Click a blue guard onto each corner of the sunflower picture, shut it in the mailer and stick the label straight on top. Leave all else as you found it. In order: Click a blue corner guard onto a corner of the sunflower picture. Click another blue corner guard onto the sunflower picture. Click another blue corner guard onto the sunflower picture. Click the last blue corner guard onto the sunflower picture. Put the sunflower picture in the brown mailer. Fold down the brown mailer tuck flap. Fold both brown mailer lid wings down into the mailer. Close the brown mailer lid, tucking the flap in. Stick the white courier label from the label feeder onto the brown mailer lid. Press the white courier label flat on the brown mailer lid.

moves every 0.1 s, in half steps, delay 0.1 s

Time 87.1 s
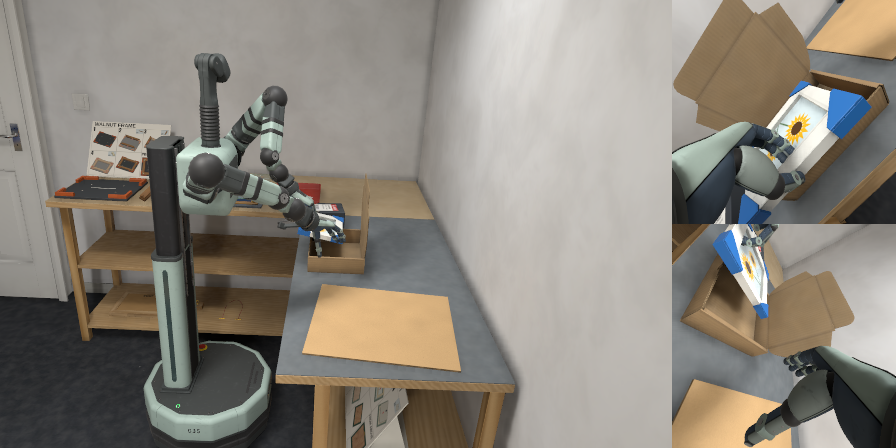C522 R504671610534594496559482579081t513490603i518589604m503590605r489590602e422595558 L481677682502600500400502500020t514478604i521445605m504445605r491464546e449571714

E484500
E458500
E424500
E391500
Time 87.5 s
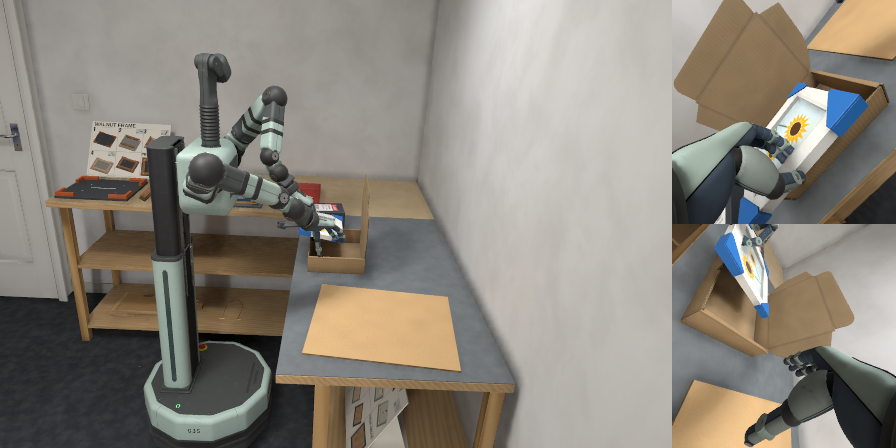C522 R504671610534594496559482579081t513490603i518589604m503590605r489590602e422595558 L481677683502600500400502500020t514478604i521445605m504445605r491464546e449571714

E366500
E353500
Lt503469487i497517493m500517491 E351500
E363500
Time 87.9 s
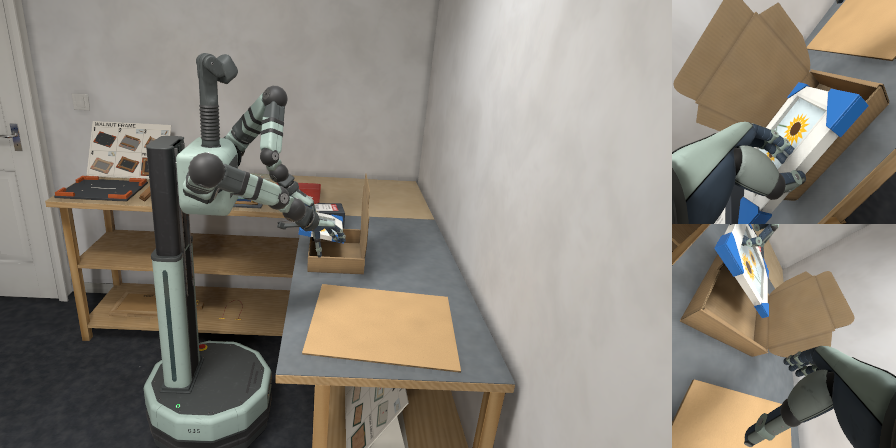C522 R504671610534594496559482579081t513490603i518589604m503590605r489590602e422595558 L481677682502600500400502500020t514478604i521445605m504445605r491464546e449571714

E386500
E419500
hold
hold
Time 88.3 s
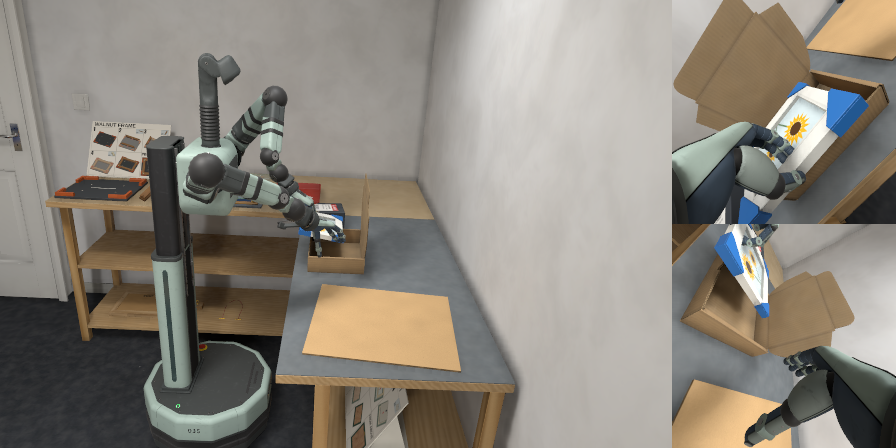C522 R504671610534594496559482579081t513490603i518589604m503590605r489590602e422595558 L481677682502600500400502500020t514478604i520445605m505445605r491464546e448571714

hold
hold
hold
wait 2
L522506486499500494500
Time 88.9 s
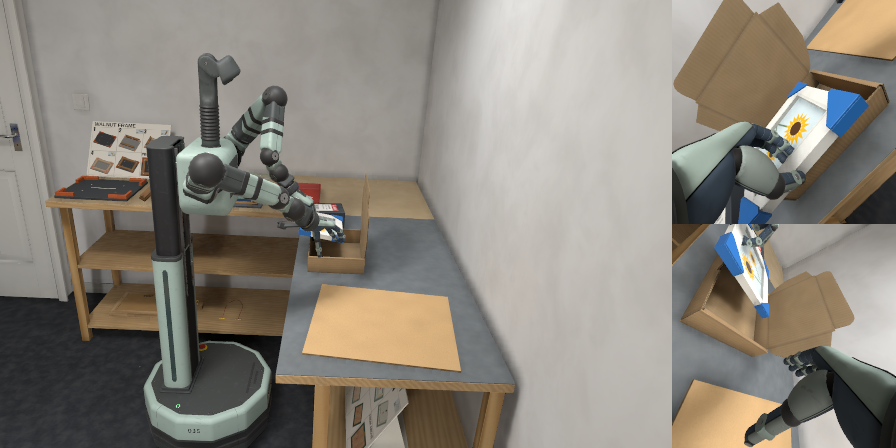C522 R504671610534594496559482579081t513490603i518589604m503590605r489590602e422595558 L481677682502600500400502500020t514478604i520445605m505445605r491464546e448571714

L544514471497502492500
L555522462499502492500
L552526466501502494500
L530516481
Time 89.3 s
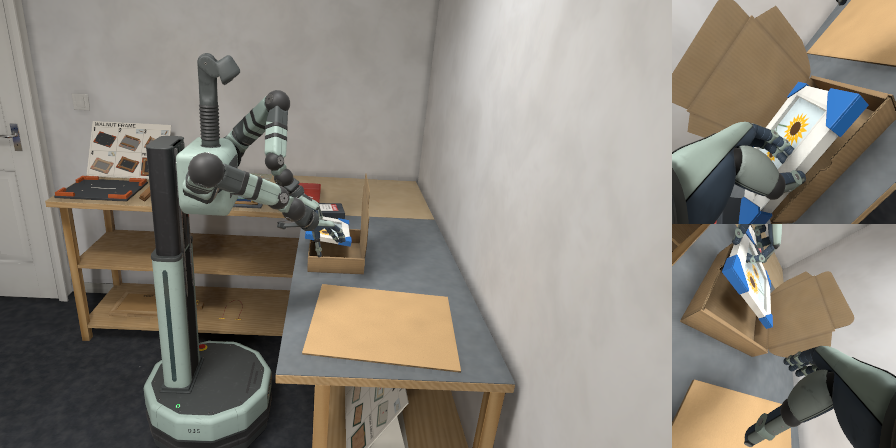C522 R504671610534594496559482579081t513490603i518589604m503590605r489590602e422595558 L490681676506600500400506501020t514478604i520445605m505445605r491464546e454577708

L509504495
hold
hold
hold
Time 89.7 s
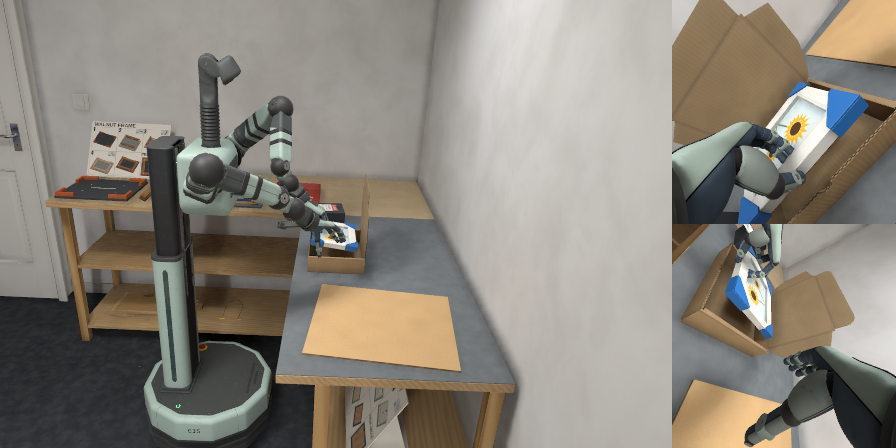C522 R504671610534594496559482579081t513490603i518589604m503590605r489590602e422595558 L493683674506600500400506502020t514478604i520445605m505445605r491464546e454578708

hold
L498496502500500498500
hold
hold
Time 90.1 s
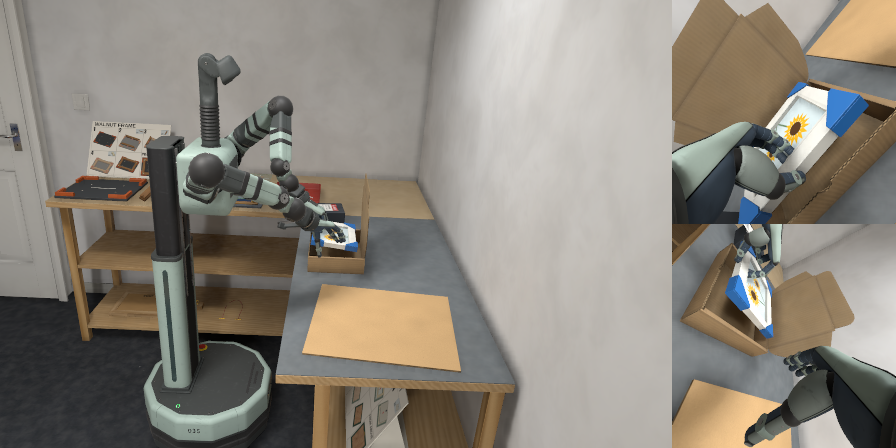C522 R504671610534594496559482579081t513490603i518589604m503590605r489590602e422595558 L493683674506600500400506502020t514478604i520445605m505445605r491464546e454578707

hold
L504510500501500494500t502469487m500517492
L508522499499502492500e523532491
L510534499499502492500e536546498
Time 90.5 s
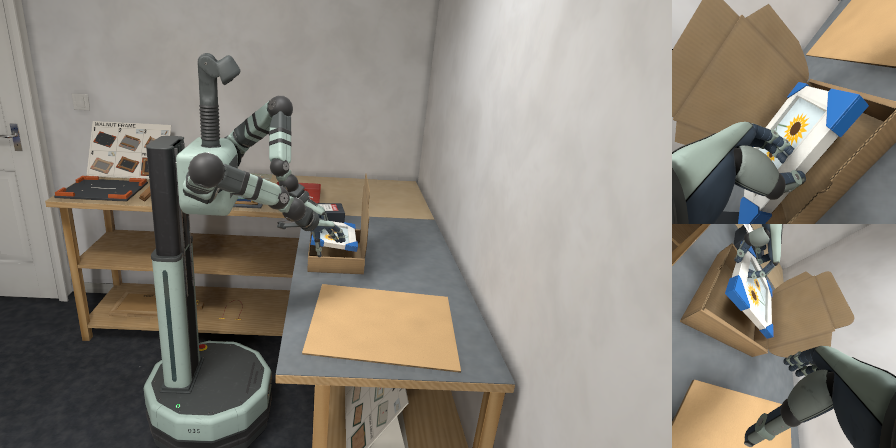C522 R504671610534594496559482579081t513490603i518589604m503590605r489590602e422595558 L494685674508600500400508502020t514478604i520445605m506445605r491464546e456581706

L510540501499500492500e540554501
L508542503499500492500e538558498
L506540503499500492500e536558502
L506540503501500492500e532560502
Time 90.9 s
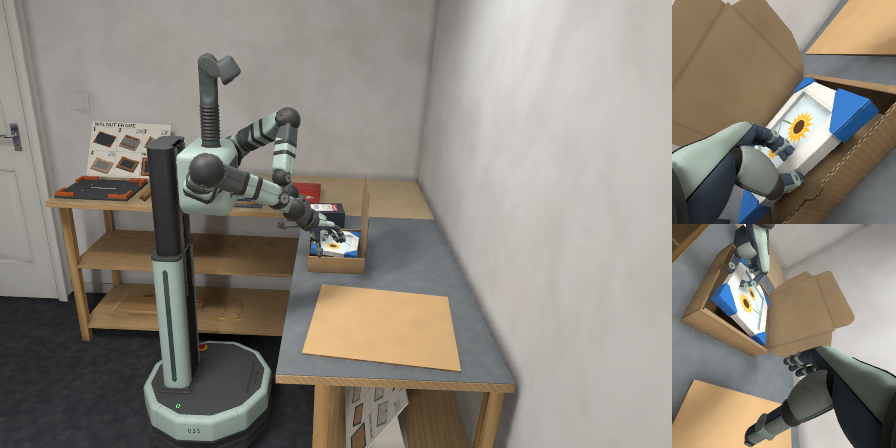C522 R504671610534594496559482579081t513490603i518589604m503590605r489590602e422595558 L496693674513599499401513503020t512478604i521445605m508445605r491464546e464592707

L508538503501500492500e528558503
L506532503t505469487e523548507
L504526502498500496500e517538506
L502522502
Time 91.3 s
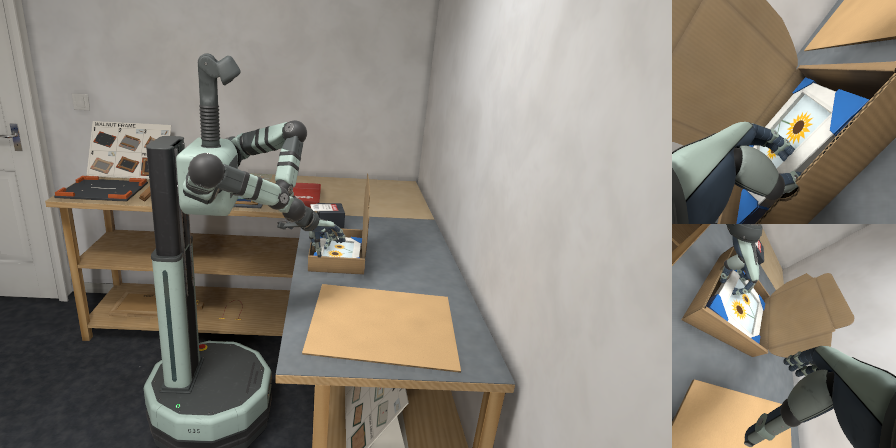C522 R504671610534594496559482579081t513490603i518589604m503590605r489590602e422595558 L498701674516599500401516503020t512478604i521445605m508445605r491464546e469603708

L500516502
L496510502
hold
hold
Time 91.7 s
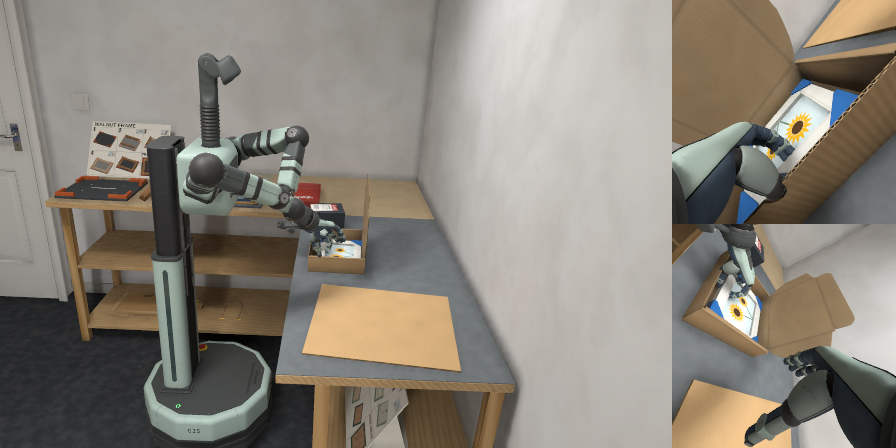C522 R504671610534594496559482579081t513490603i518589604m503590605r489590602e422595558 L499704674517599499401517503020t513478604i521445605m508445605r491464546e470605707

hold
L496500502500500500500t504476492i497513496m497514494
L498500500t501492498i499504499m499505498
Lt500501500i500499500m501500500
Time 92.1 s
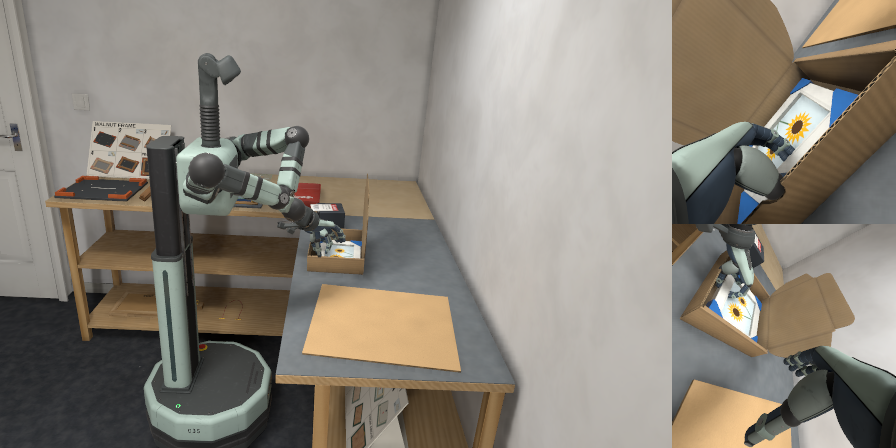C522 R504671610534594496559482579081t513490603i518589604m503590605r489590602e422595558 L498705674516599500401516503021t513478604i520445605m508445605r491464546e470605708

Lm501499500
L498498502i500499500
Lt500500499i500499500m500499500
Lt500502500i500497500m500497500
Lt500504500i500495500m499495500r500501503
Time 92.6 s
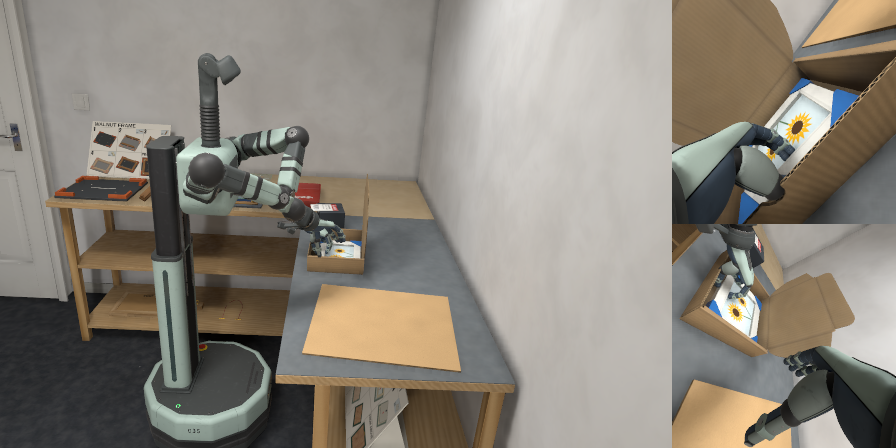C522 R504671610534594496559482579081t513490603i518589604m503590605r489590602e422595558 L499705674516599499401516503025t513481604i521443605m509443605r491464546e470605707

Lt500504500m498496500r500502505
Li499498500r500502506
Lm498499500r500502505
L498498502t500501500r500501504
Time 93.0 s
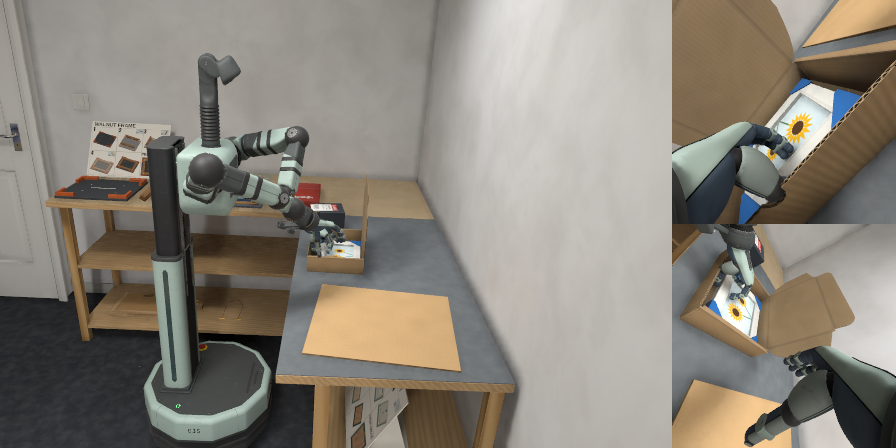C522 R504671610534594496559482579081t513490603i518589604m503590605r489590602e422595558 L499705674516599499401516503032t513483604i520439605m507439605r491466552e470605707

L500498502m499500500
L500492502r500500502
L502484502
L500472502t500499500
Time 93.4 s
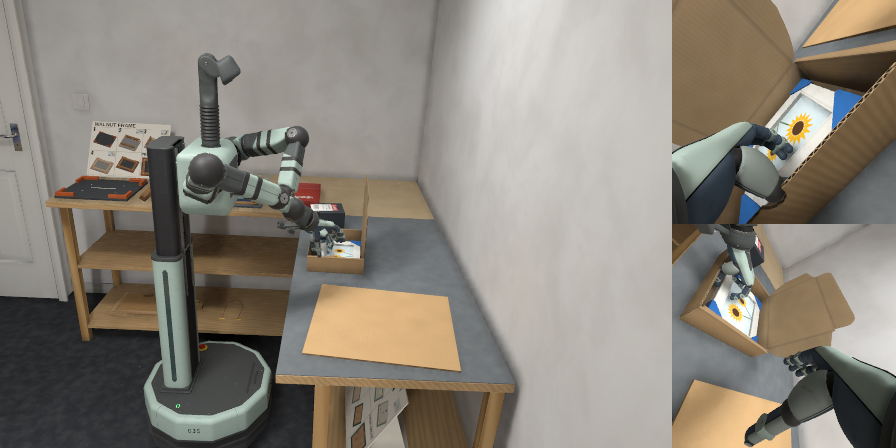C522 R504671610534594496559482579081t513490603i518589604m503590605r489590602e422595558 L499704674516599499401516503033t513484604i520439605m506438606r491467555e470604708

L500458502
L500438504t500498500
L499426512498504498500
L498428534497514492500
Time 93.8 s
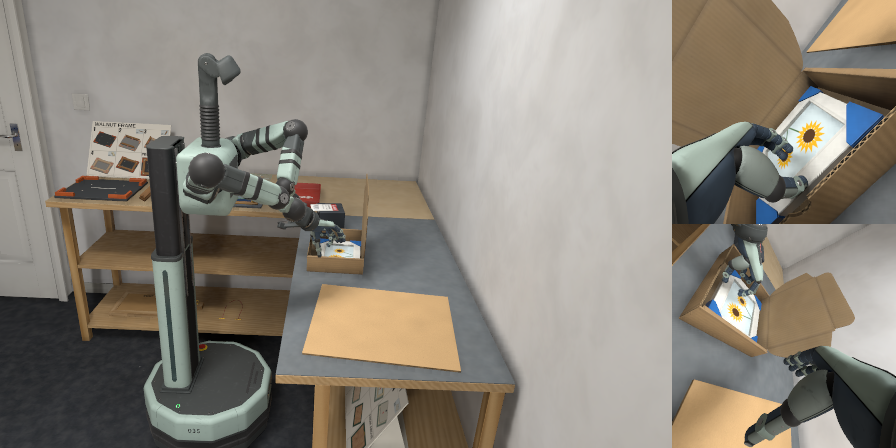C522 R504671610534594496559482579081t513490603i518589604m503590605r489590602e422595558 L499694674517599499401517503032t513483605i520439605m506439605r491467555e467594712

L501440559496522485500
L502458573498526484500
L504474575500528486500
L502482573501528488500
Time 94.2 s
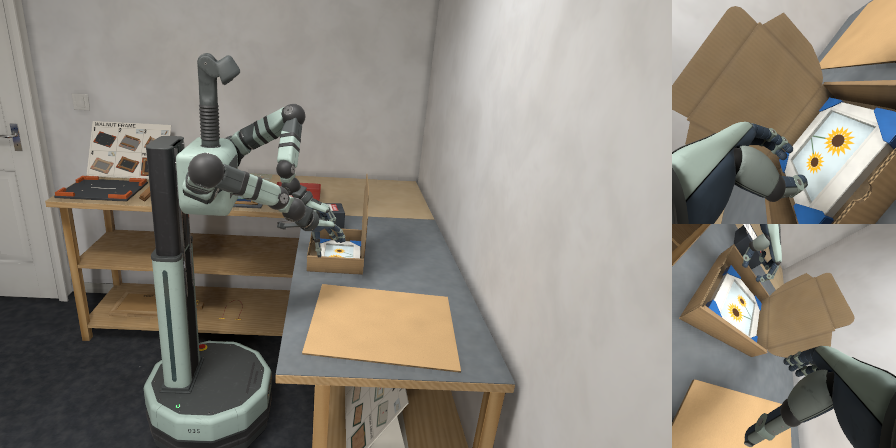C522 R504671610534594496559482579081t513490603i518589604m503590605r489590602e422595558 L500683686525597494405526518031t513482605i520439605m506439605r491467555e464587735

L503480577505526491500
L503478581509528491500
L503476583513530493500
L505472593519536494500
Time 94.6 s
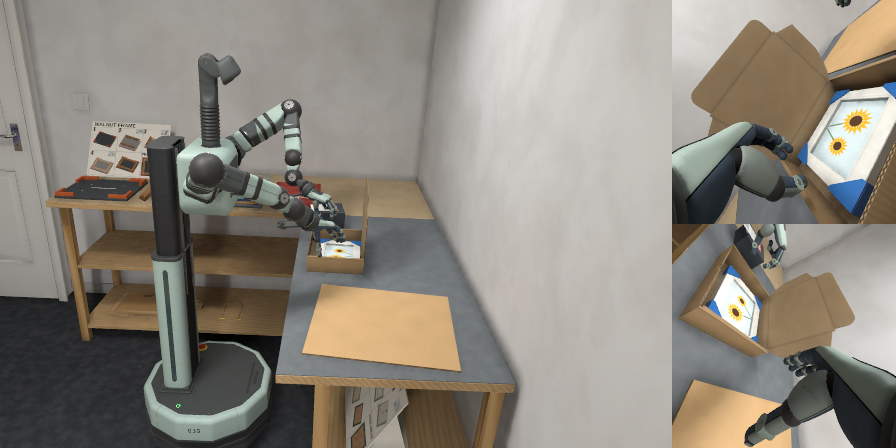C522 R504671610534594496559482579081t513490603i518589604m503590605r489590602e422595558 L501679702530595493412530537031t513482605i520439605m506439605r491467555e453591769

L508468608523540495500
L507468616525542495500
L507468618525542495500
L506472603523536497500
